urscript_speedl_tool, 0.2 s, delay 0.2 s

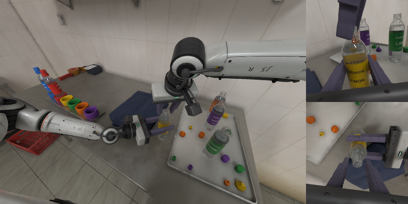R 52 306 306, -7 93 37, -99 0 -17, 43. L 74 395 314, 92 17 36, 36 0 -93, 52. Base. Head 14 40. Camera 505, 0 64 76, 100 0 0

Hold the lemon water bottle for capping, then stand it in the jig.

speedl(in_tool([0.091, -0.054, -0.120, 0.02, 0.05, 0.08]), a=5) # right
rq_move(169) # right
speedl(in_tool([0.000, 0.000, 0.000, 0.00, 0.00, 0.00]), a=5) # left
rq_move(158) # left
set_base([0.000, 0.000, 0.00])
set_head([0.00, 0.00])
